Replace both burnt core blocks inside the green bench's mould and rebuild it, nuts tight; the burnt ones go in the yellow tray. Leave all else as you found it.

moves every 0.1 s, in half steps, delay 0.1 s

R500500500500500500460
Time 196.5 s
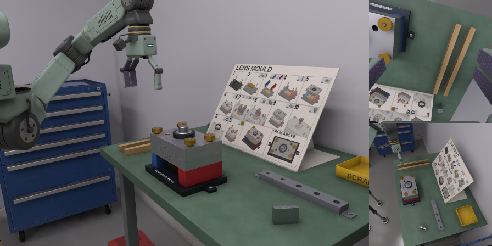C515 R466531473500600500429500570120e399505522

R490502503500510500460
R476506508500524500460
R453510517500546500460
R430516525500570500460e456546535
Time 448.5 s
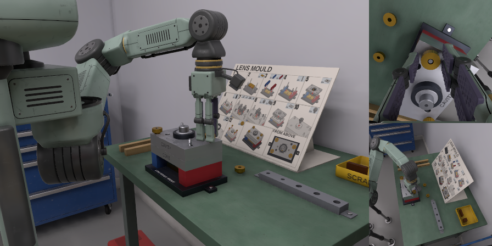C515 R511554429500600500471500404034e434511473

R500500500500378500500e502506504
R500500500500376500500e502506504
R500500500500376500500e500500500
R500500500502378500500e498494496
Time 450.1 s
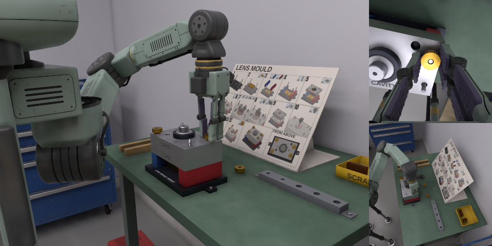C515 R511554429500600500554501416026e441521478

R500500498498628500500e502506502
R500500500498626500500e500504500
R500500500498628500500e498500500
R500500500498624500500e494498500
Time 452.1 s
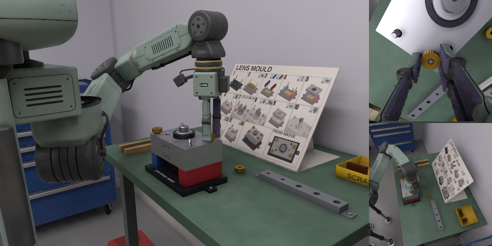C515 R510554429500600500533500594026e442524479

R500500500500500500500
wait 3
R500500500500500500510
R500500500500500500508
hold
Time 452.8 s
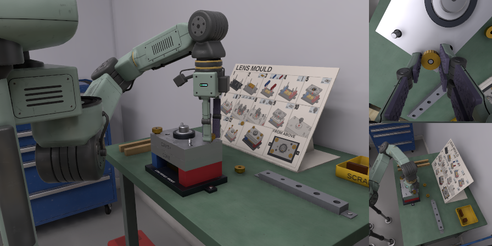C515 R510554429500600500533500594029e442524479

hold
R500500500500494500500
R502500500500458500500
R502500500500414500500e464448481
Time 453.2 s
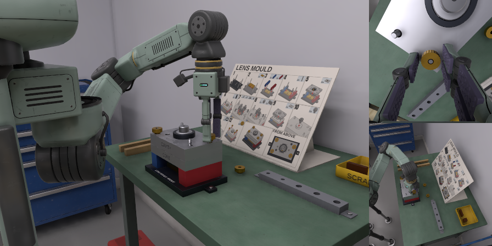C515 R511554429500600500529500596034e441522478

R500498500500392498500
R500498500500386498500e464446475
R500500500500386500500e485478489
R500500500500386500500e496494496
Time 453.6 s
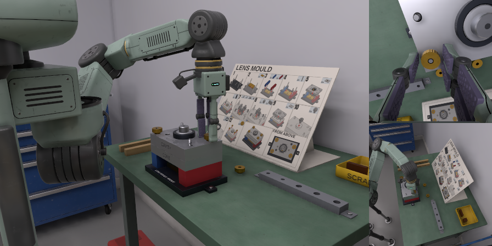C515 R511554429500600500453500588034e435512474

R500500500500386500500e498498498
R500498500500384500500e498496498
R500500500500384500500e502506504
R500500502500386500500e500504502
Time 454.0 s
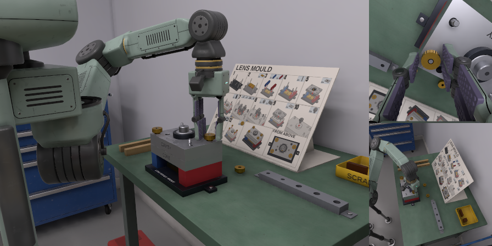C515 R511554429500600500403500525034e435512473

R500500500502384500500e496494496
R500500500502386500500e498496498
R500500500500386500500e500502502
R500500500500386500500e500502502
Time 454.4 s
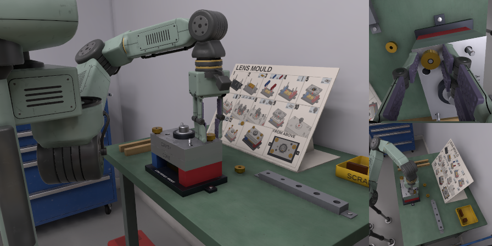C515 R511554429500600500416500445034e434511473

R500500500500386500500e504506504
R500500500500386500500e502504502
R500500500500384500500e496494496
R500500500502384500500e498496496
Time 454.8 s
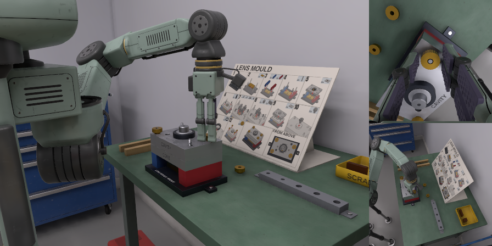C515 R511554429500600500484500401034e434511473

R500500500502384500500e502500500
R500500500500386500500e502504502
R500500500500386500500e502506504
R500500500500386500500e502502502
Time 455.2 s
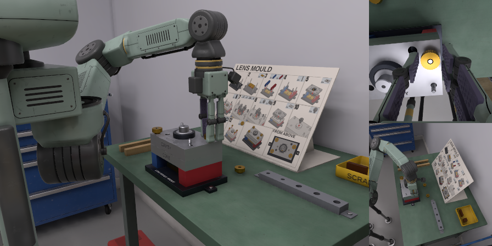C515 R511554429500600500562500421034e434512473

R500500500500384500500e498492496
R500500500500386500500e498496498
R500500500500384500500e500502500
R500500500500390500466e496492494
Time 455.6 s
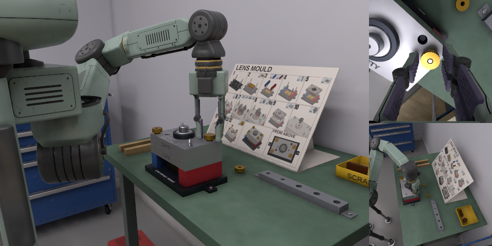C515 R511554429500600500600500493034e434511473

R500500500500426500500e495488492
hold
R502500500500494500500
hold
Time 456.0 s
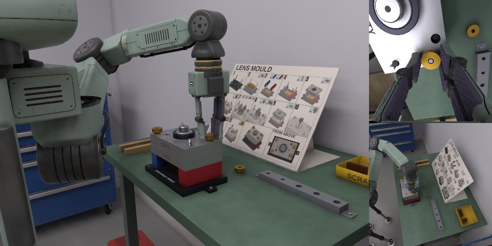C515 R510554429500600500593500536026e433510472

hold
hold
hold
R502500500500550500500
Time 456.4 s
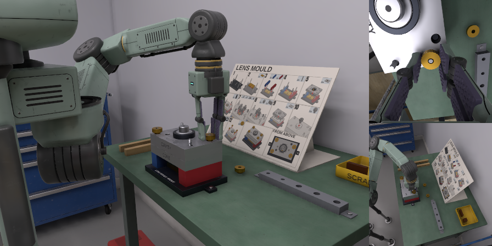C515 R510554429500600500593500536026e433509472

R502500500500598500500e537564533
R502500500498622500500
R502500500498624500500e527544518
R502502500498624500500e506510504
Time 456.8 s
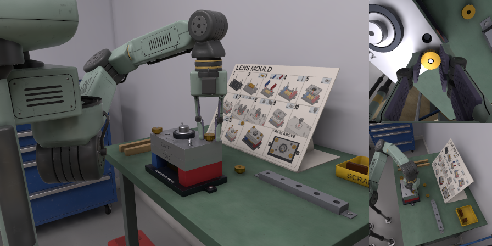C515 R510554429500600500596500472026e440521478

R502502500498624500500e498498500
R502502500498624500500e500496498
R502500500498622500500e498496498
R502500498498622500500e498500500
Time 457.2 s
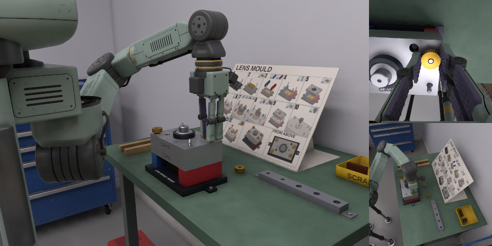C515 R511554429500600500539500408026e440520477

R502500498498624498500e500502500
R502500498498620498500e500504502
R500500498498622500500e500504502
R500500500498622500500e502506502
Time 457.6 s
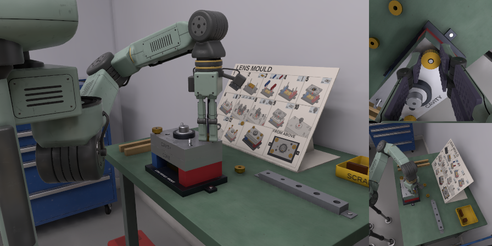C515 R511554429500600501454501411026e440520477

R500500500498624500500e500506502
R500502500498624500500e500502500
R500502500498622502500e502500500
R500502500498620502500e502500500
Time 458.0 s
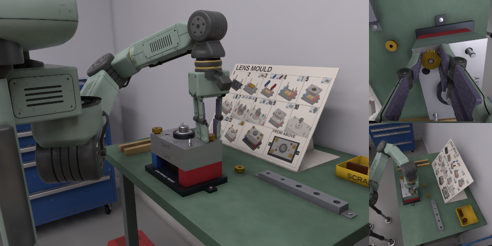C515 R511554429501600500402501479026e440521478

R500502500500622502500e502500500
R500502500500622500500e500498498
R500502500500620500500e498492496
R500500500500596500500e502500500
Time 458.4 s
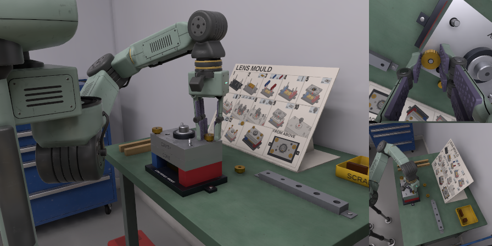C515 R511554429500600500421500562026e439520477

R500500500500574500500e502500500
R500500500500560500500e500500500
R500500500500556500500e504504502
R500500500500556500500e502500500
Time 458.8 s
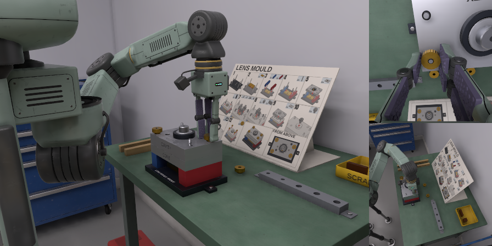C515 R511554429500600500463500593026e440521478

R500500500500558500500e502502500
R500500500500558500500
R500500500500558500500e519526509
R502500500500558500500e506506504
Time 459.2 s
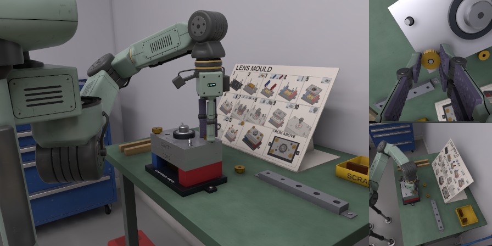C515 R511554429500600500502500600026e441523478

R502500500500554500500e500498500
R502500500500536500500
hold
hold
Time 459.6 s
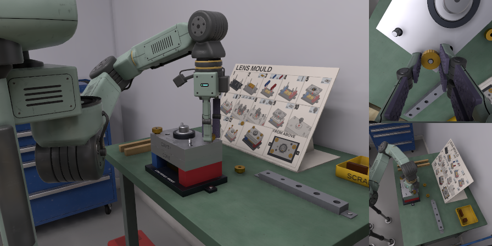C515 R511554429500600500531500595026e442523478

hold
R500500500500500500500
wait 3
R500500500500500500514
hold
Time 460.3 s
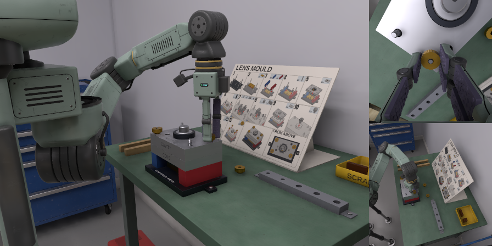C515 R511554429500600500532500595026e442523479

hold
hold
hold
hold
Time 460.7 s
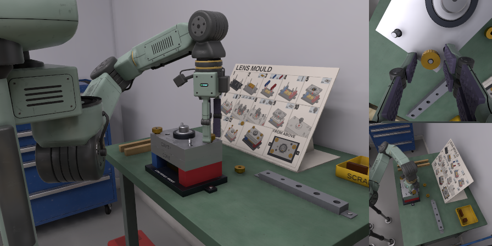C515 R511554429500600500532500595040e442523479

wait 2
R502480500500496500504
R504462502500484500500
R515458509500450500500
R530466520500418500500e484434471
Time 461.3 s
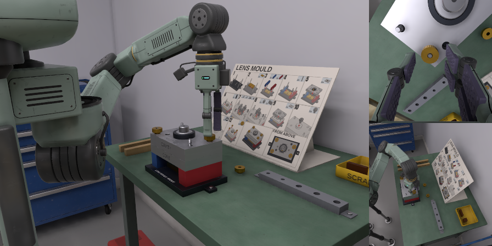C515 R512548429500600500517500599044e442518477

R546478531500398500500
R557492536502396500500e515462481
R557508538502394498500e532496498
R553522534502392498500e530504502
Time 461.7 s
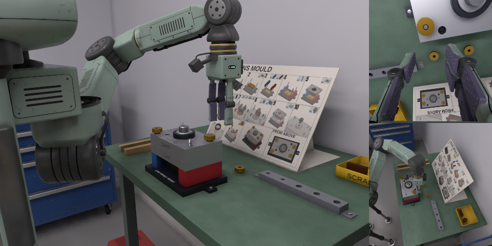C515 R523546436499600500445500583044e444509472

R540536527500392498500e523516506
R532548520502392500500e517518507
R523562514502392500500e511526511
R517570511502394498500e507532516
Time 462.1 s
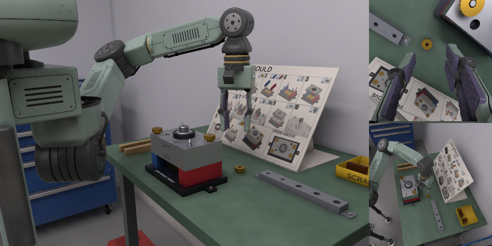C515 R530556441499600500402499520044e448513474

R511572507500398498500e503532516
R508572505500402500500e499518508
R506554504500426500500e501520508
R504534502502452498500e503528512
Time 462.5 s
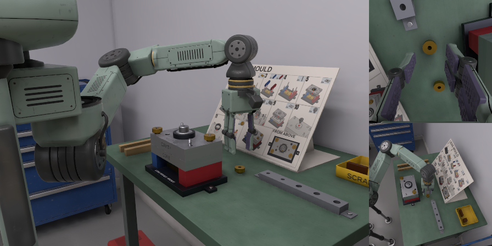C515 R532570442499600500411499455044e449518476

R502514502500476498500e503524510
R500506500500492500500
hold
hold
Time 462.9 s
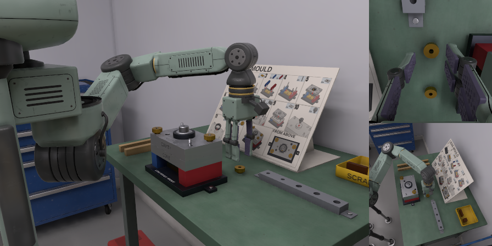C515 R532572442500600500416500446044e449521477

R498512500
R498526500
R498536500
R500538500
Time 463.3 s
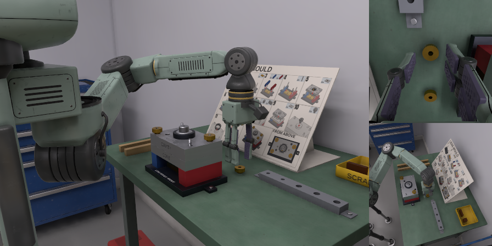C515 R532576442500600500416500446044e449523478

R500532500
R500526500
R500512500
hold
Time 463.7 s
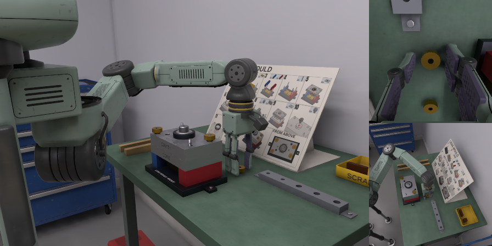C515 R532582442500600500416500446044e449525479

hold
R500500500500500500477
hold
hold
hold
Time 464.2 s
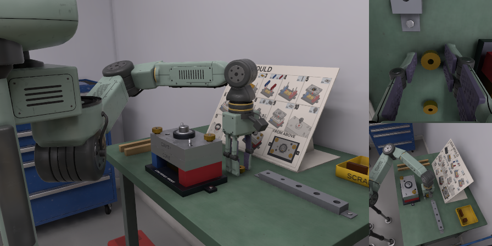C515 R532582442500600500416500446033e449525479

hold
hold
hold
R500500500500500500491
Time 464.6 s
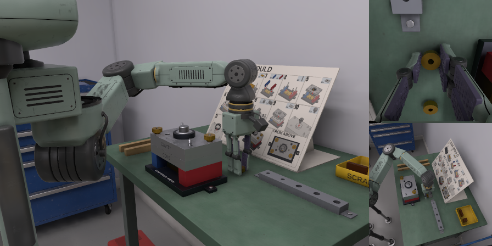C515 R532582442500600500416500446026e449525479

hold
hold
hold
hold
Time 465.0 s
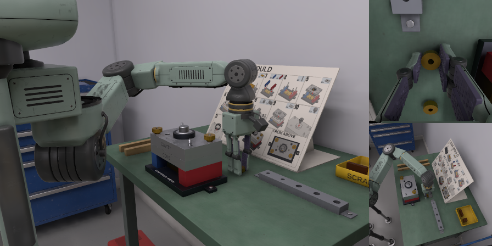C515 R532582442500600500416500446026e449525479

R498480500500496500500
R498458498500486500500
R492438495500454500500
R487430491500420500500e491464487
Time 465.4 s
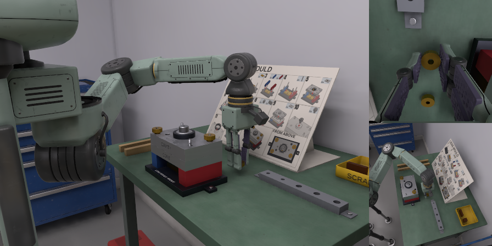C515 R531574442500600500424500435026e448521477

R485426489500400500500e489470489
R483426489500396500500e493474488
R483428489500394502500e493474488
R481432487500394502500e491468485
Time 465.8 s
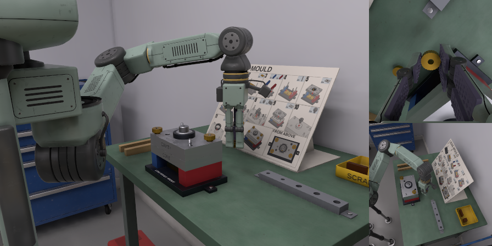C515 R527559440500600500489500401026e446515475

R477440484500394502500e487474489
R470448480500394500500e485482493
R462458477500390500500e473478490
R456470471500392500500e469480490
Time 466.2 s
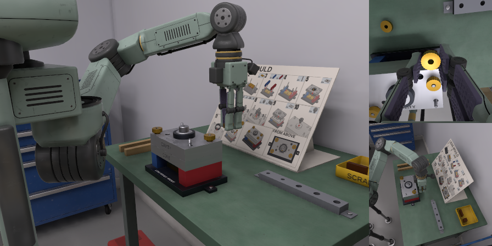C515 R521547436501600500562500421026e442509472

R447482466500394502500e468490494
R441492462500392502500e468502500
R439498460498392502500e460500497
R439500460498394500500e455492491
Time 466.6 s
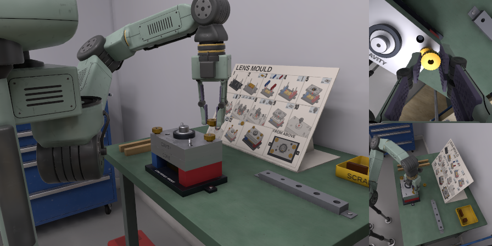C515 R510545428501600500599500486026e434508471

R439502460500394500500e440472476
R445506464500402502500e449480482
R464516477498430502500e467494490
R485524491498462500500e484502497
